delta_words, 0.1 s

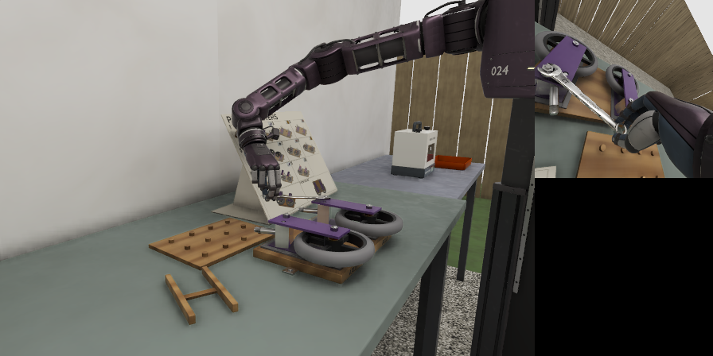R 4 209 804, 2 100 -3, 44 -3 -90, 12, tips 12 26 104, 20 51 105, 4 51 105, -9 36 47, -18 35 42. Base. Camera 307, 0 21 98, 100 -1 0

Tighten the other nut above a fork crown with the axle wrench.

R left 1 down 1 away 5 cw 2 close 12t502516495i499492498m500493497r500500500l500500500 B500500500
